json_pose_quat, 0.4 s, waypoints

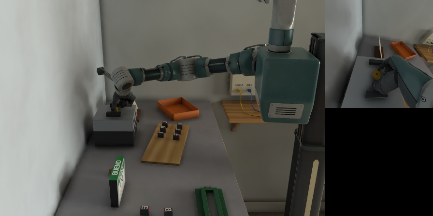R 665 -175 143, 39 -9 -92, -22 -98 0, 22, tips 15 21 124, 15 73 125, 6 44 74, -10 40 66, -21 39 59. Base. Camera 274 1168 690, 13 -92 -37, -99 -14 -1
{"arm": {"position": [0.665, -0.175, 0.143], "rotation": [0.022, 0.973, -0.107, 0.201], "gripper": 0.022, "thumb": [0.015, 0.021, 0.124], "index": [0.015, 0.073, 0.125], "middle": [0.006, 0.044, 0.074], "ring": [-0.010, 0.040, 0.066], "little": [-0.021, 0.039, 0.059]}, "base": [0.000, 0.000, 0.000]}

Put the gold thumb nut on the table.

{"arm": {"position": [0.666, -0.175, 0.145], "rotation": [0.055, 0.941, -0.265, 0.202], "thumb": [0.015, 0.022, 0.124], "little": [-0.022, 0.039, 0.059]}}
